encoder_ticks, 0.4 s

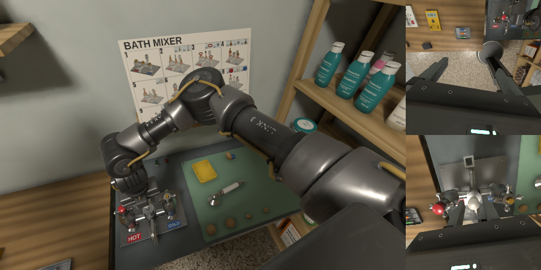R joints 90 -3 -115 92 -67 -10 8, 489 -5 152, 15 -1 -99, -6 -100 1, 40. L joints 152 36 -122 122 -72 45 146, 400 271 531, 0 0 -100, -39 -92 0, 110. Torso joints 925. Base. Head -27 43. Camera 124 -38 762, 65 -33 -69, -46 -89 0
3070,2015,745,3094,1286,1938,2138,40,3783,2463,658,3441,1227,2562,3709,110,925,0,0,2048,1738,2542

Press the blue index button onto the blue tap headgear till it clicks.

3120,2058,774,3166,1254,1957,2162,40,3782,2461,660,3442,1228,2563,3712,110,925,0,0,2048,1739,2542
